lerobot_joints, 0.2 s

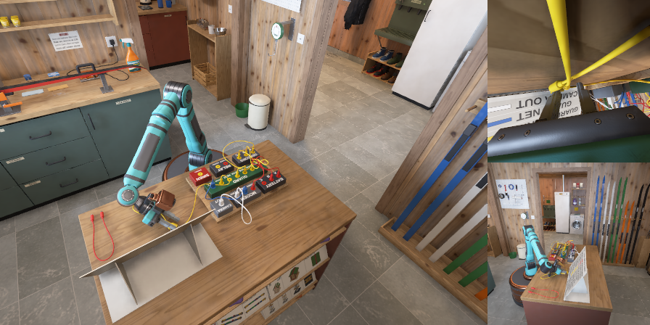R joints 29 13 103 59 79 -115, 749 -169 19, 36 76 -54, -90 43 0, 31. Base. Camera 1442 -65 979, -71 20 -67, 23 97 4
{"j1.pos": 29.2, "j2.pos": 13.3, "j3.pos": 103.3, "j4.pos": 58.9, "j5.pos": 78.5, "j6.pos": -114.8, "grip.pos": 28, "forward.pos": 0.0, "left.pos": 0.0, "turn_left.pos": 0.0}

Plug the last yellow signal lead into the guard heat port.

{"j1.pos": 29.1, "j2.pos": 13.3, "j3.pos": 103.3, "j4.pos": 58.9, "j5.pos": 78.4, "j6.pos": -114.8, "grip.pos": 28, "forward.pos": 0.1, "left.pos": 0.1, "turn_left.pos": 0.0}
